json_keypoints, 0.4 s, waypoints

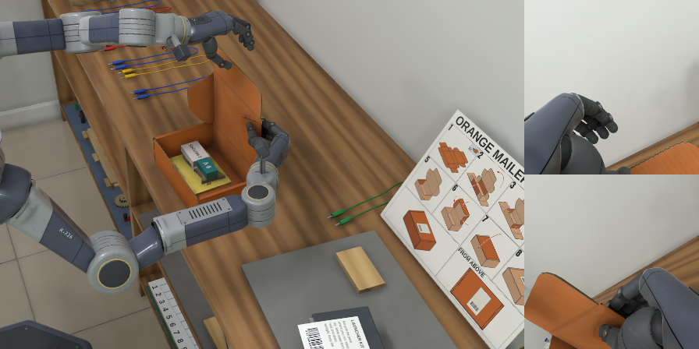R 662 -55 1005, -12 99 0, 99 12 0, 1, tips 15 38 123, 21 54 125, 4 54 124, -12 56 120, -27 56 108. L 644 7 1153, 56 4 -83, -82 -11 -56, 44, tips 15 -18 124, 21 -76 125, 4 -76 125, -12 -77 121, -28 -79 109. Base. Camera 136 -1164 1925, 34 68 -65, 91 -41 4
{"right": {"points": [676.1, -174.1, 1004.5, 651.2, -56.3, 1005.0, 672.3, -53.7, 1005.0], "thumb": [15.2, 38.0, 123.1], "index": [20.5, 53.9, 124.7], "middle": [3.7, 54.5, 123.7], "ring": [-11.7, 56.2, 120.1], "little": [-27.0, 56.4, 108.5]}, "left": {"points": [576.4, 1.7, 1252.1, 617.9, 3.0, 1135.1, 670.0, 10.4, 1171.0], "thumb": [14.6, -17.7, 124.1], "index": [21.0, -76.1, 125.1], "middle": [4.3, -76.5, 125.4], "ring": [-12.3, -76.7, 121.4], "little": [-27.7, -79.4, 108.7]}, "base": [0.0, 0.0, 0.000]}

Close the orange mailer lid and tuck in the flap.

{"right": {"points": [669.6, -173.8, 1005.2, 644.9, -56.0, 1005.6, 664.7, -53.5, 1005.7], "thumb": [19.9, 68.0, 108.0], "index": [19.5, 32.9, 113.9], "middle": [4.9, 41.8, 116.1], "ring": [-12.5, 55.4, 119.4], "little": [-27.0, 55.7, 108.2]}, "left": {"points": [575.0, 1.6, 1252.8, 616.7, 3.0, 1135.8, 668.9, 10.3, 1171.9], "thumb": [14.7, -17.4, 124.1], "index": [21.0, -75.6, 125.5], "middle": [4.3, -76.6, 125.5], "ring": [-12.4, -77.2, 121.4], "little": [-27.8, -79.2, 108.7]}, "base": [6.3, 0.0, 0.000]}
